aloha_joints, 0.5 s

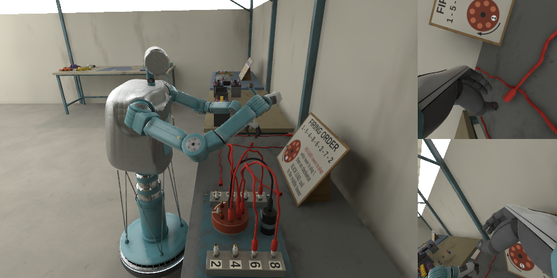R joints 77 32 -36 75 104 -53 35, 636 -99 395, -13 95 -27, 97 18 15, 29, tips 15 24 125, 21 69 125, 4 68 125. L joints 61 33 -53 91 27 -74 16, 631 230 67, 14 34 -93, -93 37 0, 30, tips 15 -25 124, 22 -69 126, 5 -70 126. Torso joints 267. Base. Camera 415 -1232 699, -4 91 -41, 100 3 -2
[1.069, 0.582, -0.921, 1.584, 0.478, -1.288, 0.272, 0.31, 0.015, -0.025, 0.124, 0.022, -0.069, 0.126, 0.005, -0.070, 0.126, 1.352, 0.554, -0.622, 1.317, 1.813, -0.929, 0.605, 0.31, 0.015, 0.024, 0.125, 0.021, 0.069, 0.125, 0.004, 0.068, 0.125, 0.267, 0.000, 0.000, 0.000]

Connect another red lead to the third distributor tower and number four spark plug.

[1.005, 0.558, -0.969, 1.513, 0.405, -1.188, 0.336, 0.30, 0.015, -0.025, 0.124, 0.022, -0.070, 0.125, 0.005, -0.069, 0.126, 1.353, 0.555, -0.622, 1.317, 1.813, -0.930, 0.607, 0.31, 0.015, 0.024, 0.124, 0.021, 0.069, 0.125, 0.004, 0.069, 0.125, 0.267, 0.000, 0.000, -0.001]
